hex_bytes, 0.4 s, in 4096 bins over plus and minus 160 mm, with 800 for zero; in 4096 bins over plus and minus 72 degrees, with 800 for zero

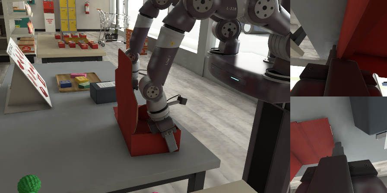R -53 453 1157, -1 100 0, -27 -1 96, 0. L 106 448 758, 36 93 10, -26 -1 96, 17. Base. Camera 472, 1 34 94, 100 -4 0

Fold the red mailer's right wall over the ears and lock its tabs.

8027BA85B800800800FEA7FA7FF800800800800D1A800800800
